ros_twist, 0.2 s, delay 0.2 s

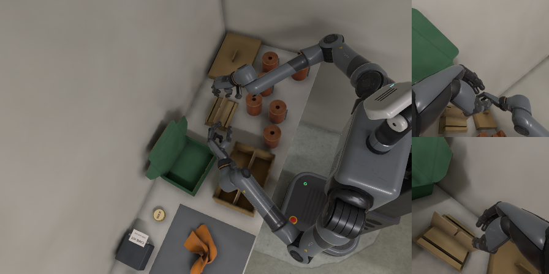R 659 -200 140, 5 3 -100, 100 6 5, 26, tips 17 25 123, 25 68 124, 6 68 125, -13 40 66. L 555 5 274, 1 -100 -1, -100 -1 -9, 26, tips 17 -25 123, 25 -68 125, 6 -68 125, -13 -40 66. Base. Camera 255 445 1468, 27 -29 -92, -91 -39 -14

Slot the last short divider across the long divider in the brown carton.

right_twist: {linear: {x: 0.000, y: 0.000, z: 0.000}, angular: {x: 0.00, y: 0.00, z: 0.00}}
right_gripper: {position: 0.027}
right_thumb: {thumb_x: 0.000, thumb_y: 0.000, thumb_z: 0.000}
right_index: {index_x: 0.000, index_y: 0.000, index_z: 0.000}
right_middle: {middle_x: 0.000, middle_y: 0.000, middle_z: 0.000}
right_ring: {ring_x: 0.000, ring_y: 0.000, ring_z: 0.000}
left_twist: {linear: {x: 0.001, y: -0.003, z: 0.002}, angular: {x: 0.00, y: 0.00, z: 0.00}}
left_gripper: {position: 0.026}
left_thumb: {thumb_x: 0.000, thumb_y: 0.000, thumb_z: 0.000}
left_index: {index_x: 0.000, index_y: 0.000, index_z: 0.000}
left_middle: {middle_x: 0.000, middle_y: 0.000, middle_z: 0.000}
left_ring: {ring_x: 0.000, ring_y: 0.000, ring_z: 0.000}
cmd_vel: {linear: {x: 0.000, y: 0.000}, angular: {z: 0.00}}
